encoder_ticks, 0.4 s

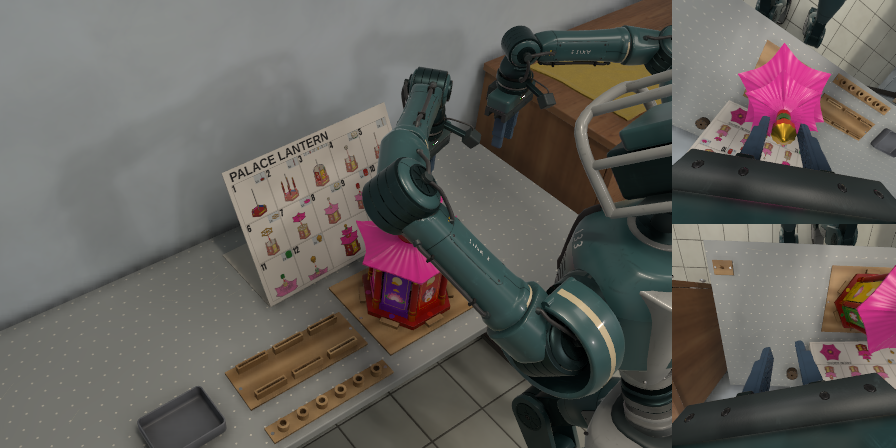R joints 125 44 -108 101 -65 93 47, 441 -200 275, 0 0 -100, -11 99 0, 32. L joints 133 21 -114 91 129 -85 68, 438 72 305, 1 0 -100, -14 99 0, 40. Torso joints 323. Base. Camera -202 918 1175, 52 -52 -68, -69 -72 2
3467,2544,819,3192,1312,3102,2586,32,3559,2289,752,3089,3517,1086,2820,40,323,0,0,2048

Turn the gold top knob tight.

3467,2544,819,3193,1311,3101,2586,32,3617,2260,670,3090,3580,1133,3277,0,324,0,0,2048
